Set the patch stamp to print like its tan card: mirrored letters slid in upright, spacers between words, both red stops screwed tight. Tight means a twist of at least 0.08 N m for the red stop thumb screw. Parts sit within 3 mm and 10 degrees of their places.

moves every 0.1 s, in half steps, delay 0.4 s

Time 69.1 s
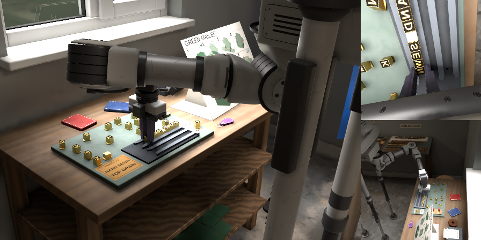C526 R479646515499600501576501436017e460560431

R498490501
R496472499500496500500
R487468500500476500500
R473482500500446500500
R456496499500420500500
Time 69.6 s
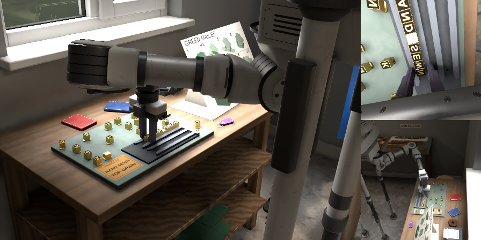C526 R479646515499600501576501435028e460560431

R443500498499400498500
R439500499499390498500e500508492
R437500500500386500500e500508492
R437500500501386502500
R439500499500386500500
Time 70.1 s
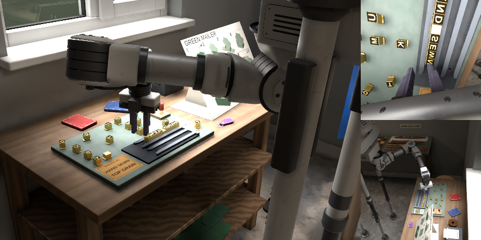C526 R470641515500600501599501486028e461558428

R448500499500400500500
R460500499500426500500
R475500501501456502500
R490500501501480502500
hold
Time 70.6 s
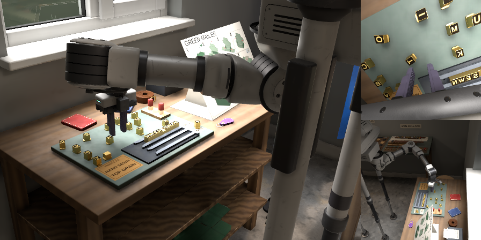C526 R455641515500600501569500572028e461559427

hold
R500518500
R500534500500502500500
R500534500
R498520501
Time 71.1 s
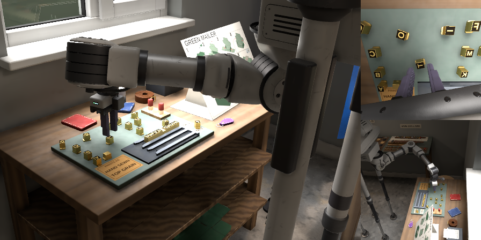C526 R451641515499600501546500589028e461558428

hold
hold
hold
R500500500500500500472
hold
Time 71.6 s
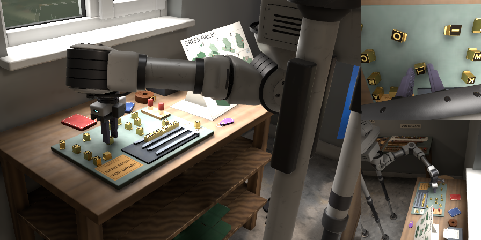C526 R451647515499600501547500588028e460562429

hold
hold
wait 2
R503486497500506500500
R510462493500518500500
R525458484500540500500
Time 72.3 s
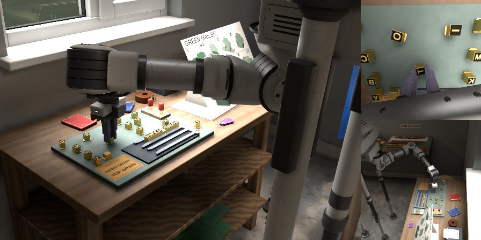C526 R451647515499600501547500588017e460562429

R541476475500568500500
R551496468498586501500
R552500466498592501500
R554500465499592498500
R554500465499592498500
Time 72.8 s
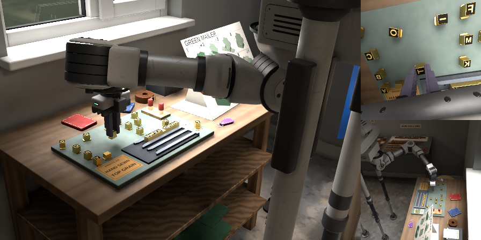C526 R455641513499600501565500576017e461558426

R554500465500594500500
R554500465500594500500e507498473
R551500468500586500500e506502477
R544500472500574500500
R534510480499556498500
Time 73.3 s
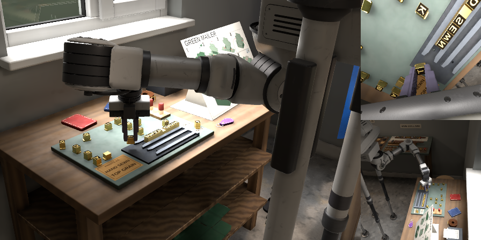C526 R471641502499600501600501492017e463555416

R519524488498534499500
R509528495498516501500
R502522499
R500512500
hold
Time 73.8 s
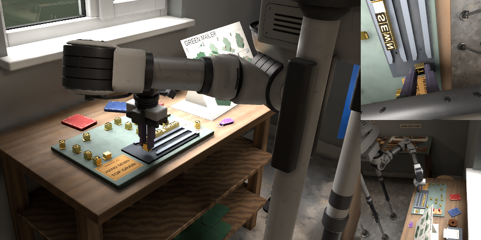C526 R480642496499600501579501438017e464555411

hold
R510504512
R520502523
R526502530
R523502529
